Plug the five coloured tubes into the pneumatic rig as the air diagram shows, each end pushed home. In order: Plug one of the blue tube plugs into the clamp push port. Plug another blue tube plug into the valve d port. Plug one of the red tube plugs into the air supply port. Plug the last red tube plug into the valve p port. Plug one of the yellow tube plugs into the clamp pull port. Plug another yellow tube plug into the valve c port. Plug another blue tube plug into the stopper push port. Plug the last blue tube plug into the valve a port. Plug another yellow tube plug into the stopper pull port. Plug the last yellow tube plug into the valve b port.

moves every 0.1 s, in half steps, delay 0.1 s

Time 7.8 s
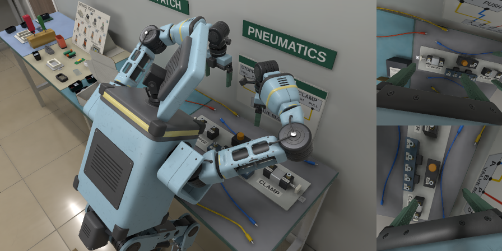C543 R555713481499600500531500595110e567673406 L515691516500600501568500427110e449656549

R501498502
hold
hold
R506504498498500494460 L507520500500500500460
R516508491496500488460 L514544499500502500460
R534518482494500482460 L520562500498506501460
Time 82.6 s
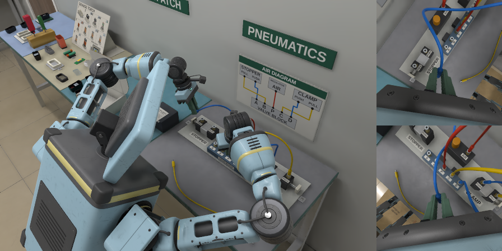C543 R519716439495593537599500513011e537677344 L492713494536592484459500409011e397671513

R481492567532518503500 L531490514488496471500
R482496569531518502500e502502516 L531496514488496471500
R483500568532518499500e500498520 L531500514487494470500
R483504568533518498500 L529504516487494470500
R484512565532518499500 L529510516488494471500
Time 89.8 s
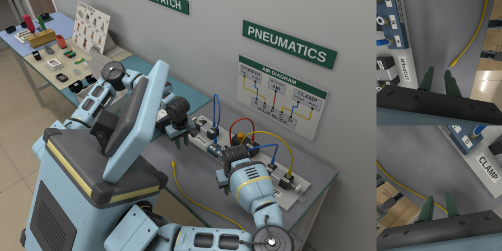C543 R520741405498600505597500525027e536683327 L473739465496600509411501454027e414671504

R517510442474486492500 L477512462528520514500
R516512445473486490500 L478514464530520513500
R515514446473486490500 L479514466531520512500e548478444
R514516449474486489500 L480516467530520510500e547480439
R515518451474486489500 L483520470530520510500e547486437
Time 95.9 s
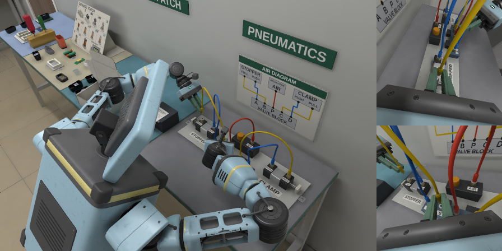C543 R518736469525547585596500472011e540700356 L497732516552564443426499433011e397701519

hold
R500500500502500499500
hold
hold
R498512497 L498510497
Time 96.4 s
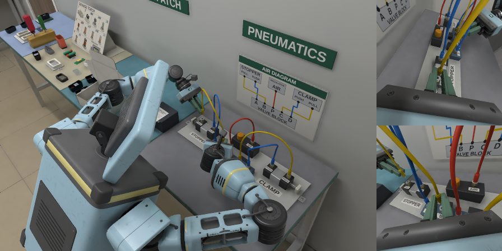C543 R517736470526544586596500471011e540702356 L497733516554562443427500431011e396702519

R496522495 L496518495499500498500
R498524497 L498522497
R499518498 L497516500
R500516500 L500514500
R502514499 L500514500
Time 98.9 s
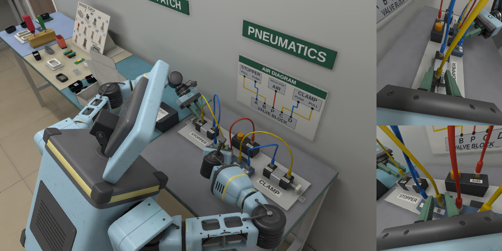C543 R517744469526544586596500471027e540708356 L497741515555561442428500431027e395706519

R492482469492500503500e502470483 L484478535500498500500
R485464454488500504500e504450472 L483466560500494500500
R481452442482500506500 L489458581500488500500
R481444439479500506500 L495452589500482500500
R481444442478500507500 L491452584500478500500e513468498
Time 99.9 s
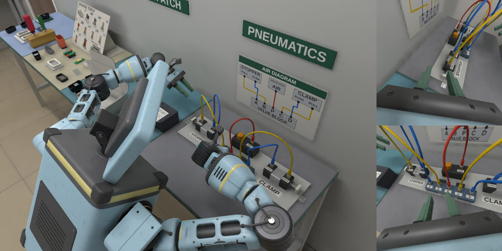C543 R509720443521571567596500470044e538681340 L480721536569561461451500413052e374696523

R490466470480500507530 L442486463500490500500
R495480484486500505500 L464494475
L486498488
R500500500 L498500494498500501500
R500500500
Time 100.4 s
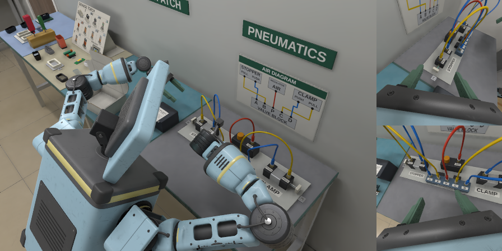C543 R507715439518578560595501470074e536676340 L471719530571561465455500410075e361696522

hold
hold
hold
hold
hold
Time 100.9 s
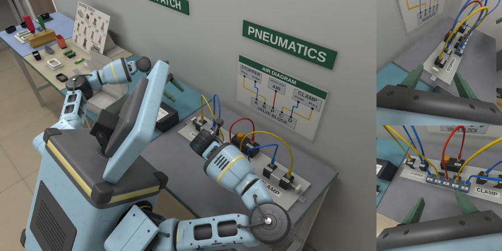C543 R507715439518578560595501470074e536676340 L471719530571561464455500410075e361696522

hold
hold
hold
hold
hold
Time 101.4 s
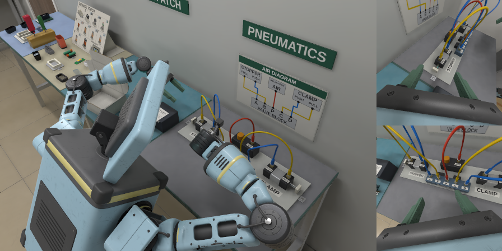C543 R507715439518578560595501470074e536676340 L471719530571561464455500411075e361696522

done
